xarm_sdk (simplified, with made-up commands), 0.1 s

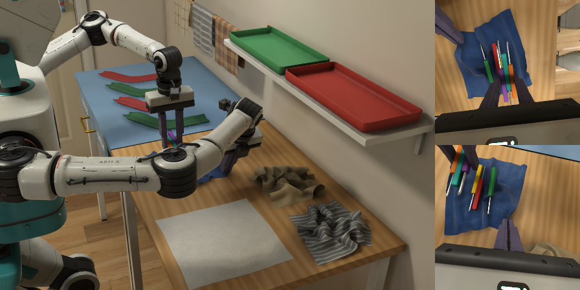R 582 -61 800, 0 47 -88, 100 3 1, 4. L 463 59 842, 0 0 -100, -100 -1 0, 34. Base. Camera 96 -1138 1554, 34 80 -50, 92 -39 0
right.set_servo_cartesian([582.1, -61.0, 799.7, 179.2, -27.9, 92.1])
right.set_gripper_position(24)
left.set_servo_cartesian([462.8, 59.0, 842.5, -179.9, 0.0, -89.6])
left.set_gripper_position(223)
base.move(0.0, 0.0, 0.0)

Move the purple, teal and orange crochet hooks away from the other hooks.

right.set_servo_cartesian([582.1, -61.0, 799.7, 179.2, -27.8, 92.1])
right.set_gripper_position(38)
left.set_servo_cartesian([445.3, 68.8, 846.5, -180.2, 0.0, -89.6])
left.set_gripper_position(196)
base.move(-0.1, 0.0, 0.0)
